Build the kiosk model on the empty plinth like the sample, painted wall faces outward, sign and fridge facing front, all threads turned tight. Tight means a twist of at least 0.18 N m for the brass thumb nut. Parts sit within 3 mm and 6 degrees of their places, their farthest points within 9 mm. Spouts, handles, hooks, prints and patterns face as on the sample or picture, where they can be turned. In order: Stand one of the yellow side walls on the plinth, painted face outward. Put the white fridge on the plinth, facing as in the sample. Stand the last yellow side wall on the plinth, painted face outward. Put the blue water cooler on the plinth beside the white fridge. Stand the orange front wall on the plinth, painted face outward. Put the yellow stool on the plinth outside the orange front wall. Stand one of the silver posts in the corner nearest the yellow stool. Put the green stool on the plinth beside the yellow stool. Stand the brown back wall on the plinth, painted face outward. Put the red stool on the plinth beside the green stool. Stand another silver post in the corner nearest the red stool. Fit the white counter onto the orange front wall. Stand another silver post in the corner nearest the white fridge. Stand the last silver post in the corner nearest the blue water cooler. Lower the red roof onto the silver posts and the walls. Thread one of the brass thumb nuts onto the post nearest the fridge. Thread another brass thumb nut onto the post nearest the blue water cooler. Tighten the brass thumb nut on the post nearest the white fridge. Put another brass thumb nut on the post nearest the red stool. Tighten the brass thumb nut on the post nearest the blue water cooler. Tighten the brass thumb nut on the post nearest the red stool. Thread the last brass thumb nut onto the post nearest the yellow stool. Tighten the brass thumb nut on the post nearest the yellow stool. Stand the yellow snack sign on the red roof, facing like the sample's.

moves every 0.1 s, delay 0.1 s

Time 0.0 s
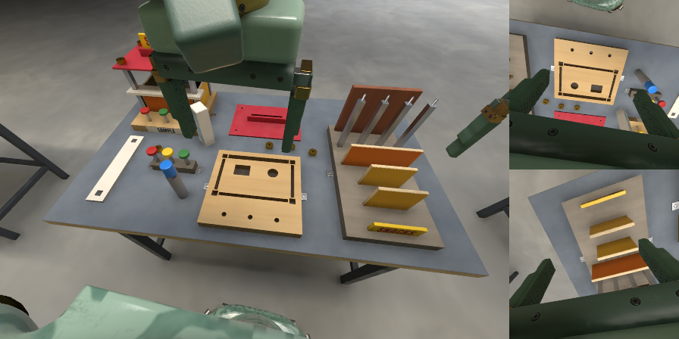C553 R596561301500600499402500519110e631522240 L494543293499600500402499520110e422486298

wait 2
Re500498499 L500501500e500498501
R500501500e500495499 Le500496502
Re499492498 Le500494502
Re499491498 Le501493502
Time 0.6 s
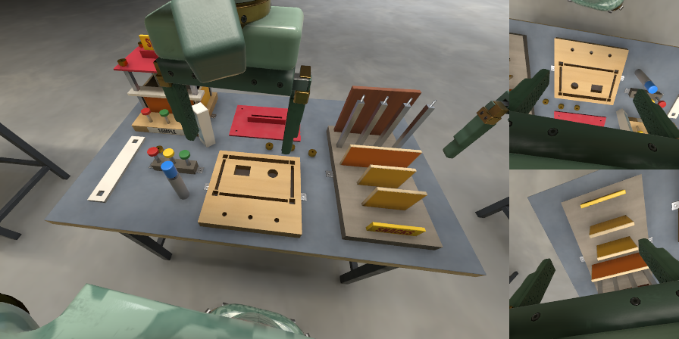C553 R596564303500600499402500519110e631523240 L494546295499600500402499520110e422487300

Re499490497 Le501491502
Re499489497 Le501491502
Re499488497 Le501491502
R500499499e499489497 Le501492502
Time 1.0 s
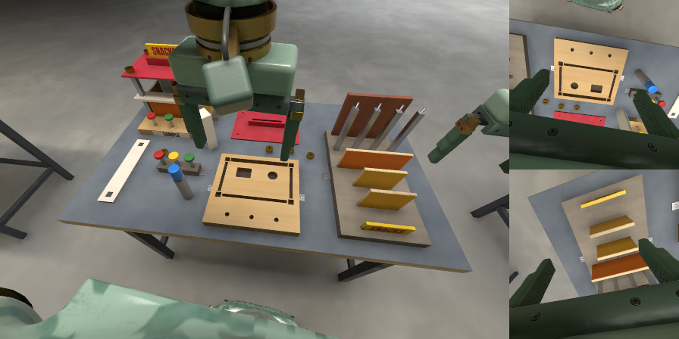C553 R597574307500600499402500519110e632527243 L495555299499600500402499520110e424492305

Re499491498 L500499500e500493501
Re499494498 Le500495500
Re500495499 L500499499e500496500
hold
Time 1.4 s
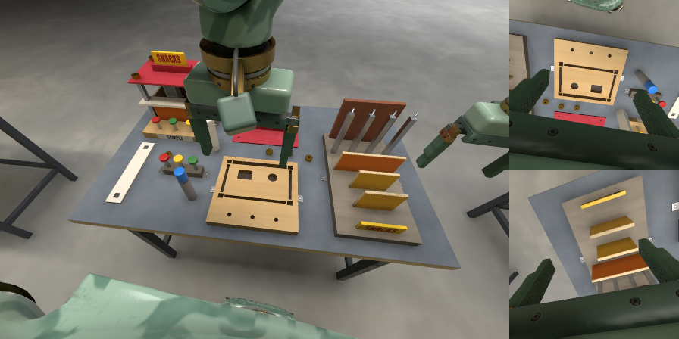C553 R597578308500600499402500519110e631528244 L495560301499600500402499520110e424494307

hold
hold
hold
hold
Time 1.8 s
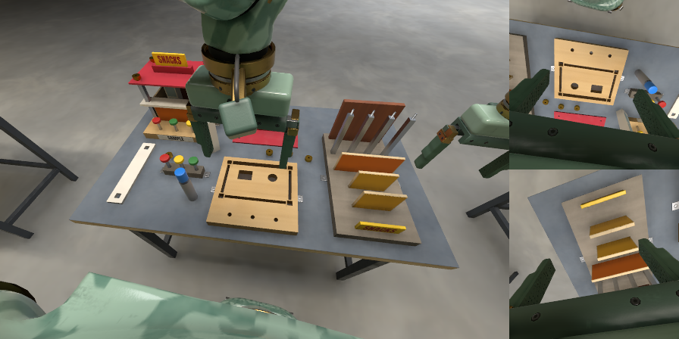C553 R597578309500600499402500519110e631529245 L495560300499600500402499520110e424495307

B503500504
B507499512
B512498520
B517497526
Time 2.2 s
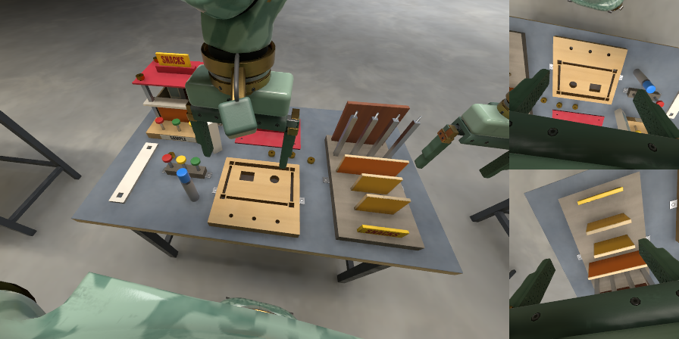C553 R597578309500600500402500519110e632529242 L495560301499600500402499520110e425495307

B521497531
B523497535
B524497538
B523497537
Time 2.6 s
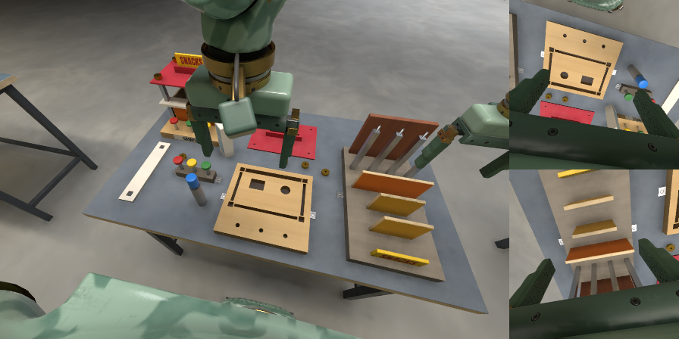C553 R597578308500600499402500519110e631528241 L495560300499600500402499520110e425495307

B522497534
B519497530
R500499499 B516497525
L499499499 B511498517
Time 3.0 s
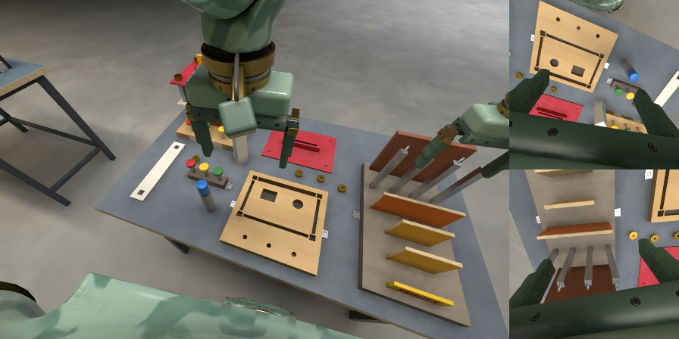C553 R597578308500600499402500519110e631528244 L495560300499600500402499520110e424495307

B506499509
hold
L500499498
hold
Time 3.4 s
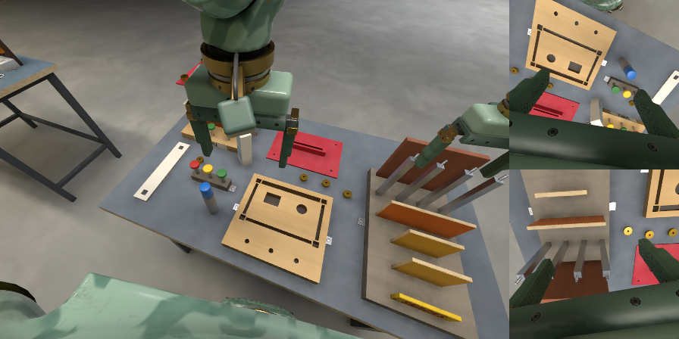C553 R597578309500600500402500519110e632528245 L495560301499600500402499520110e424495307

hold
hold
hold
hold
R501508491500491500500 L499506509500504500500
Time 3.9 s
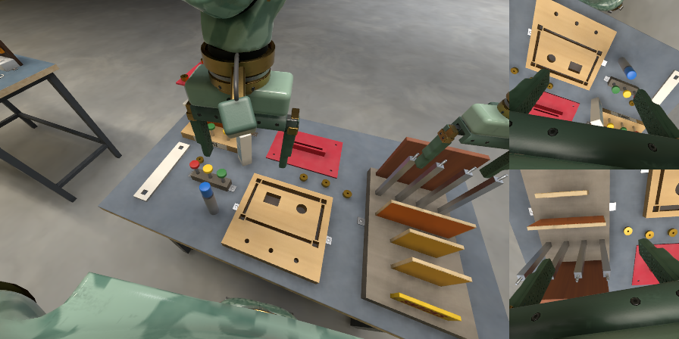C553 R597578308500600500402500519110e632528245 L495560301499600500402499520110e424495307

R501518480500480500460 L498513521500508500500
R502527470500469500460 L497519533500513500500
R503533462500460500460 L497523542500517500462
R504536457500456500460 L496526548501520500500
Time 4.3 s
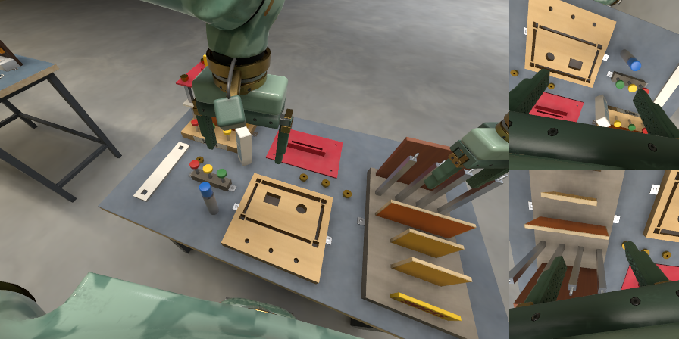C553 R598588298500600500401500483067e635535233 L494566312499600499406499535110e423505312

R503535456500455500500 L496527550501520500500
R503535456500455500500 L496527550501520500500
R503535457500455500500 L495528551501521499500
R503535464500462500500 L496527551501521499500
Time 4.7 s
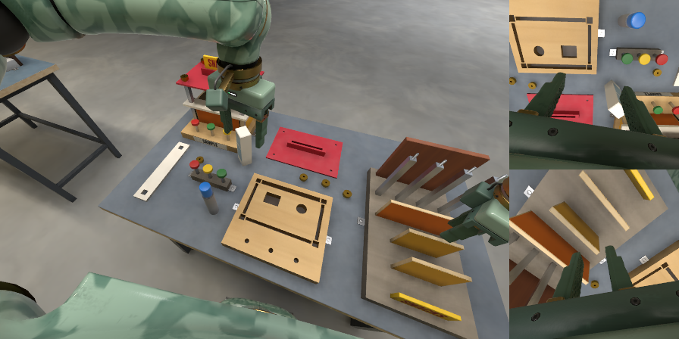C553 R600606277499600500441500420030e636539215 L493580336499600499424500565072e423521317

R502534473499472500500 L496527551501520500500
R501530485499484500500 L496529550501520500500
R500523495 L496530548501520500500
R500513499 L497532544502518500500
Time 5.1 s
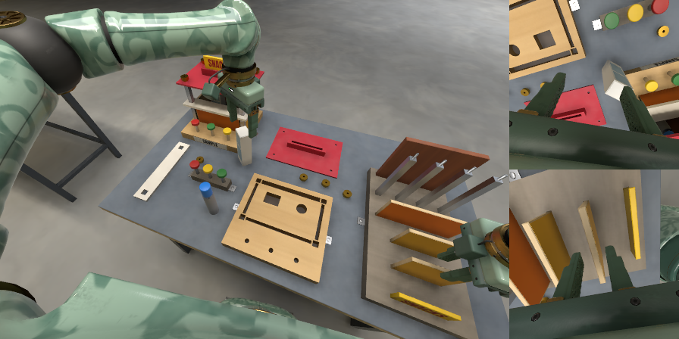C553 R600619270499600499464499407030e636540211 L491593358499600498447501585072e430534320

L497533538502515499500
L498528524501509499500
L499521512501505500500
L501511504
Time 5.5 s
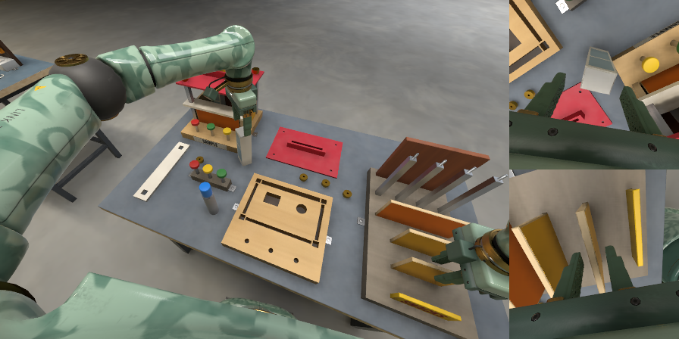C553 R600620270499600499464499407030e636540211 L490604369499600498460501592072e438544320

L501503501
hold
hold
hold
hold
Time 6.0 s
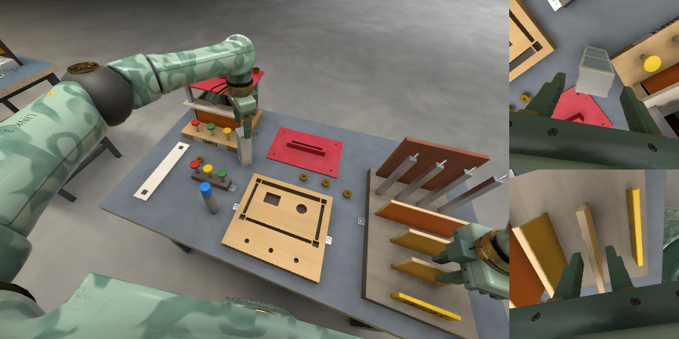C553 R600620270499600499464499407030e636540211 L490606369499600500461500592072e438544320

L500498499
hold
hold
hold
R500505500 L500511500
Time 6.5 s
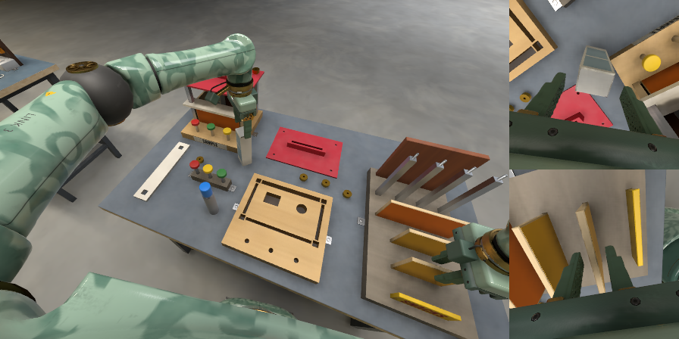C553 R600620270499600499464499407030e636540211 L491606369499600500461500592072e438544320

R500511500 L500522500
R500512500 L500524500
R500509500501499500500 L500520500
L500511500
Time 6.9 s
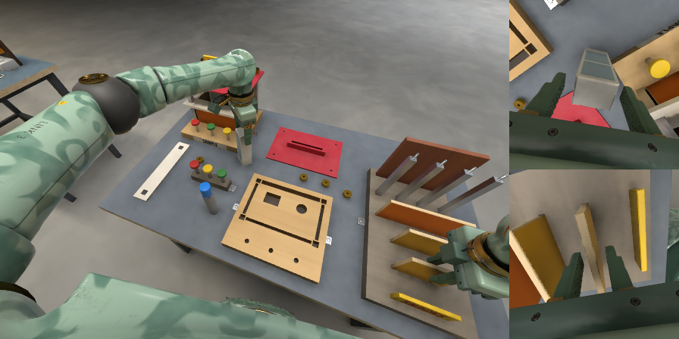C553 R600625270499600500465500406030e636541213 L491616369499600499461500592072e439550320

L500503499
R500500500
R500500500500500500470 L500500500501500500460
L500500500501500500460
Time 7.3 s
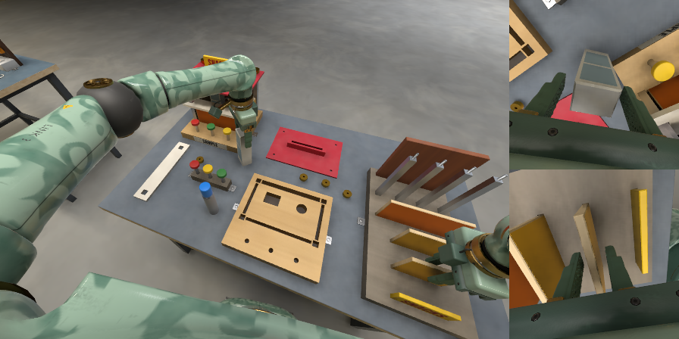C553 R600625270499600500465500406008e636542213 L491616370500600500461500592057e439550320

L500499499500500500460
L499499499500500500460
L500499500500500500490
L500499500500500500490
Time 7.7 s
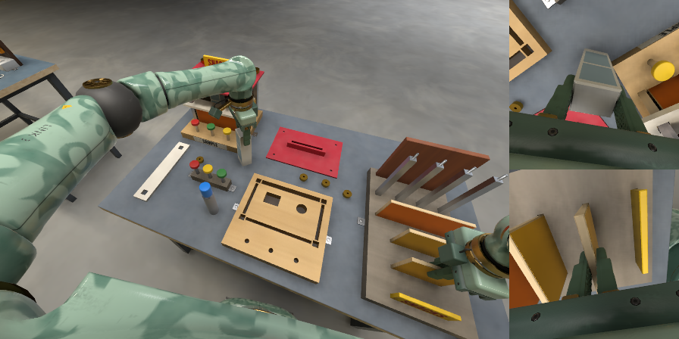C553 R600625270499600500465500406008e636542213 L491616369500600500461500592048e439550320

L500499499500500500490
hold
hold
hold
hold
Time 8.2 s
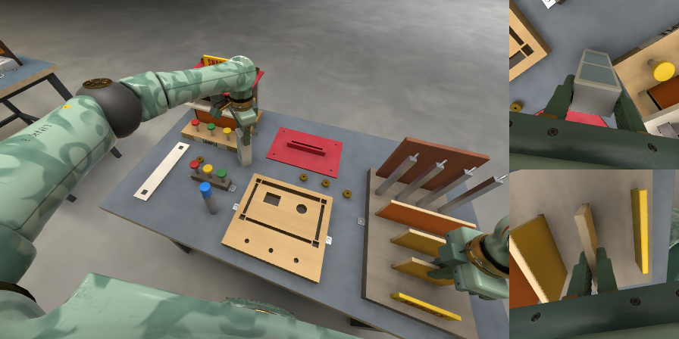C553 R600625270499600500465500406008e636542213 L491616369499600500461500592048e439550320

hold
hold
R500499499
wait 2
R500488500
R499477500500501500500
R497469501500502500500
R491465504500503500500
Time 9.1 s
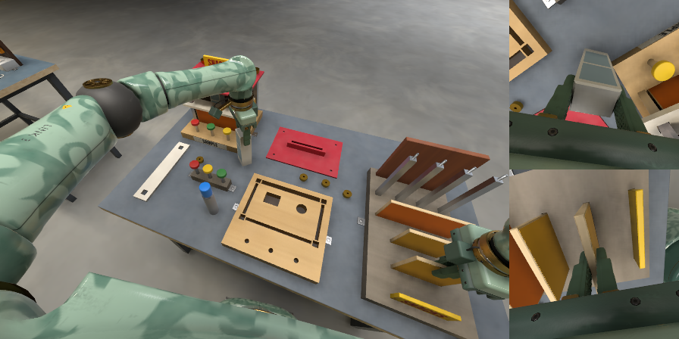C553 R600618270499600500464500407008e636540210 L491616369499600500461500592048e439550320

R478466511500509500500
R465470518500515500500
R455477524500519500500e499501555
R449484527500521500500
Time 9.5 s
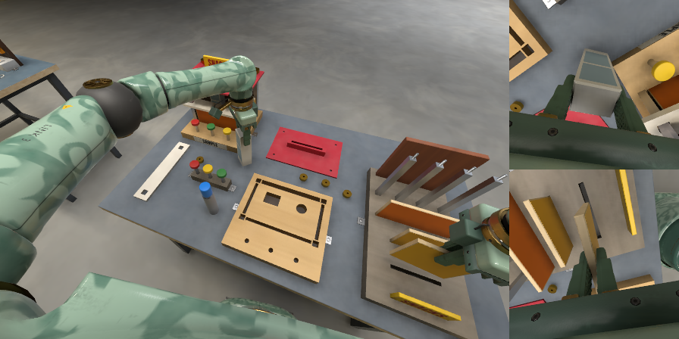C553 R586604277500600500446500416008e636540225 L491616369499600500461500592048e439550320

R446488527500522500500
R446491527500523501500
R446493527500523501500
R445495528500523501500
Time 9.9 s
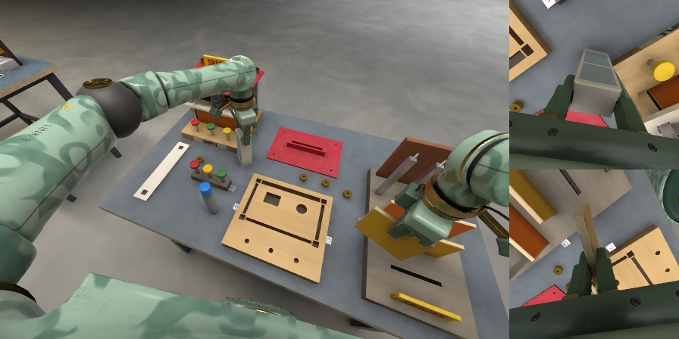C553 R563599290501600499421500439008e626538257 L491616369499600500461500592048e439550320

R446497528501523501500
R446498528501524501500
R445498527501524502500
R446500527501523502500
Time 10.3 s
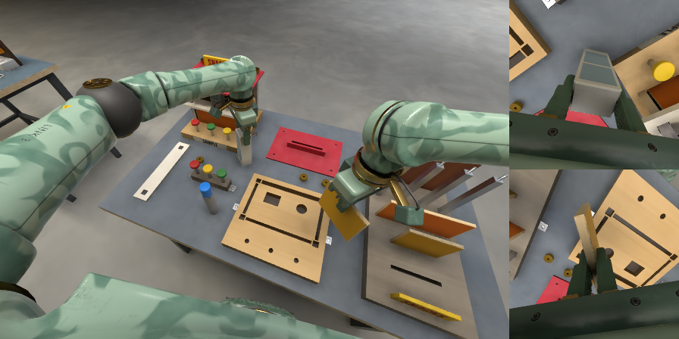C553 R542598300501600499406501466008e607534279 L491616369499600500461500592048e439550319

R446502528501523501500
R446503528500523501500
R446505528500523501500
R446508528501523501500
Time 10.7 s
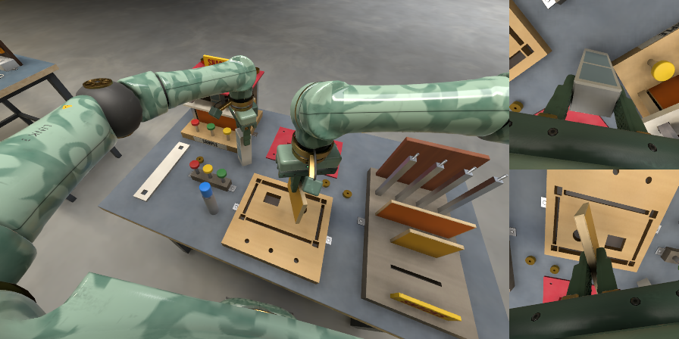C553 R515600314501600498400501505008e583532293 L491616369499600500461500592048e439550319

R449515527502522501500 L500499500
R454521524501520501500
R467526518501515501500
R481530511501509501500
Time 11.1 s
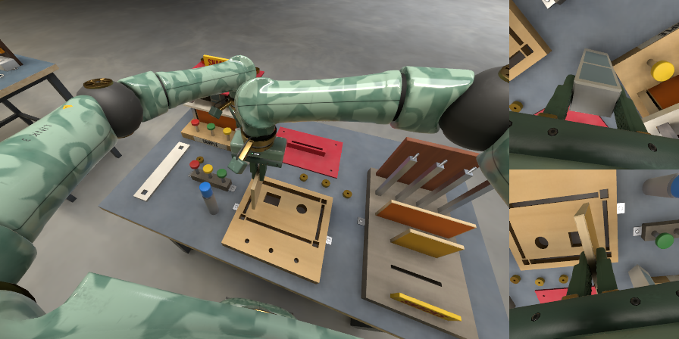C553 R497607323501600499405502531008e561537297 L491616369500600500461500592048e440550319

R496527504501504502500
R505522499
R506513498
hold
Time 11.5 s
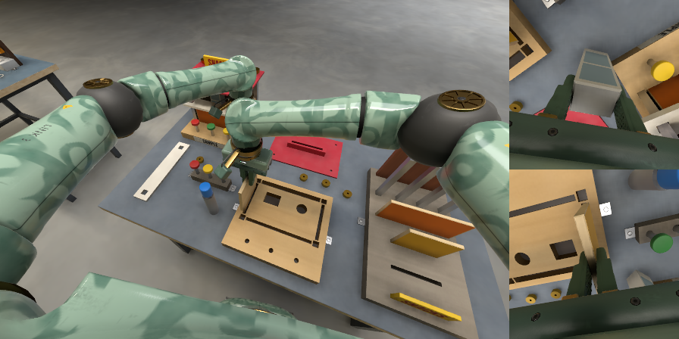C553 R495618324500600500407500536008e560543296 L491616369499600500461500592048e439550319

hold
R501499500
hold
R501501500
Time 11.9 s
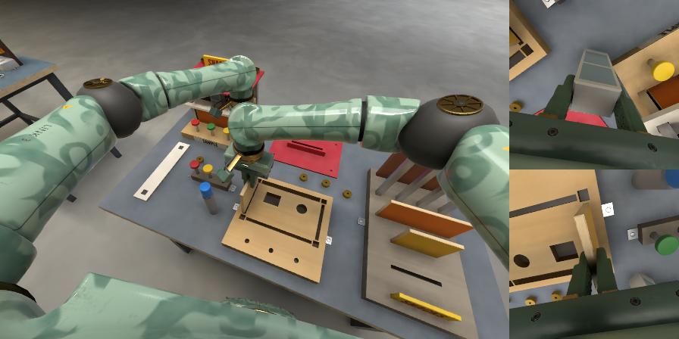C553 R496618325500600500407500536008e560543296 L491616369500600500461500592048e439550320

R501503501
R501503500500500499500
R500504499
R500504499
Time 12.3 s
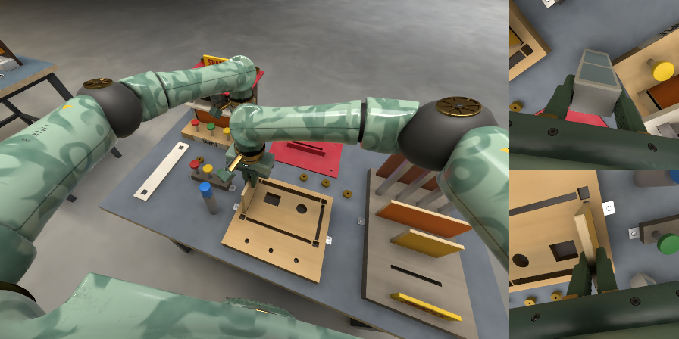C553 R496619325500600499407501536008e560544296 L491616369500600500461500592048e439550319

R500504499
R500505500
R500505500
R501505500
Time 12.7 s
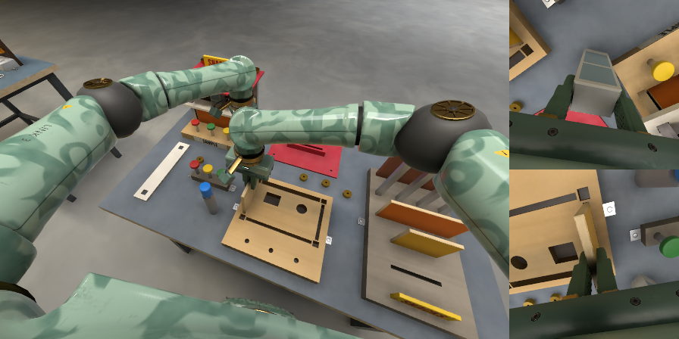C553 R496621325500600499407500536008e559545296 L491616369499600500461500592048e439550320

R501505499
R501506499
R500506500
R500506500
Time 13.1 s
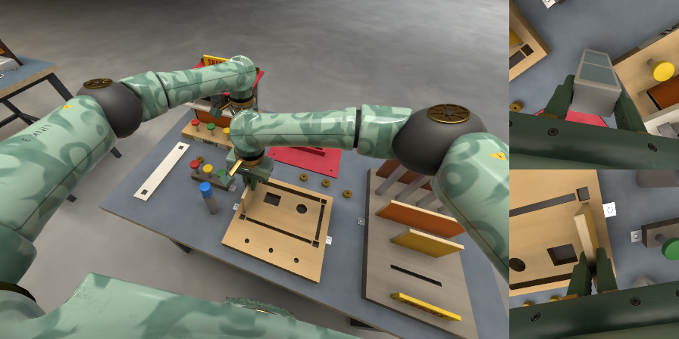C553 R496623325500600499407500536008e559547296 L491616369499600500461500592048e439550320

R501506499
R501506499
R501506500
hold
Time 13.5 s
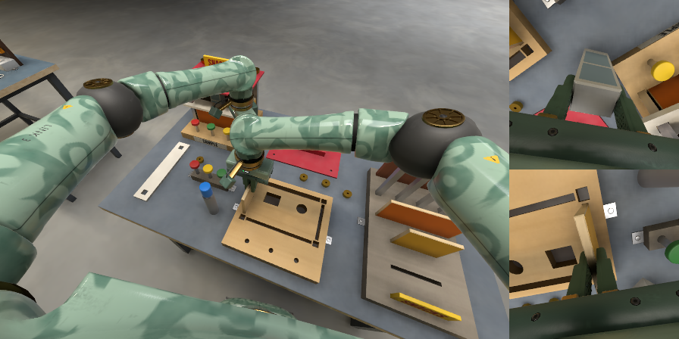C553 R496625325500600500407500536008e559548296 L491616370500600500461500592048e439550320

hold
hold
R501502500500500500516
R501500500
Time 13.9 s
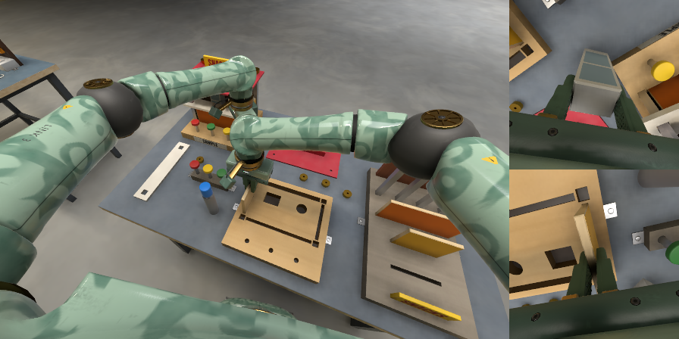C553 R496625325500600499407500536024e559548296 L491616369500600500461500592048e439550320

R500498500
R499496499
R499487499
R501476499
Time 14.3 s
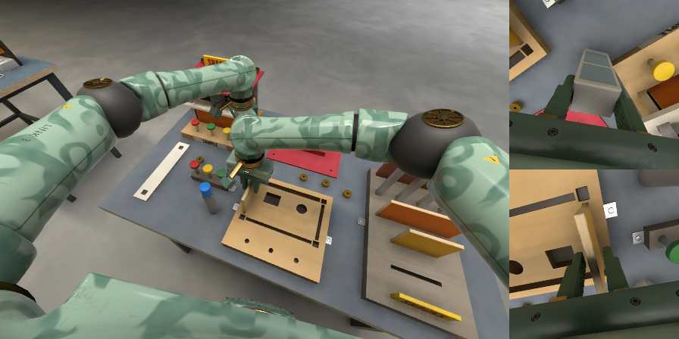C553 R496621325500600500407500536024e559546296 L491616369500600500461500592048e439550320

R505467498500498500500
R512461496500495500500 L501497499
R525463491500490500500 L507490498500498500500
R538469486500485500500 L516482497500496500500
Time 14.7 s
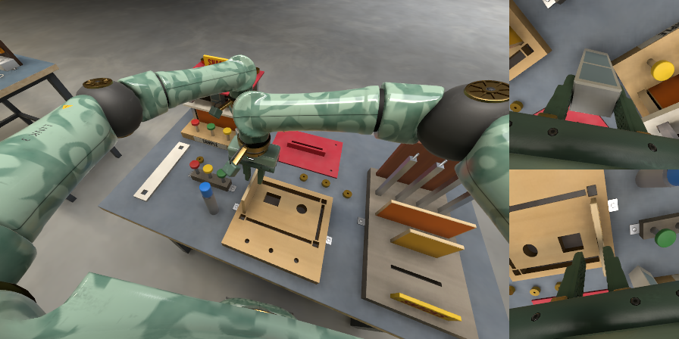C553 R502608323500600500404500528024e568536296 L492615369500600500460500592048e440549320

R548476482499481499500e551489489 L531479493500491500500
R553483481499478499500 L543479487500487500500
R555489480499478500500 L548480480500483500500
R556492480499478500506 L547483472500480500500
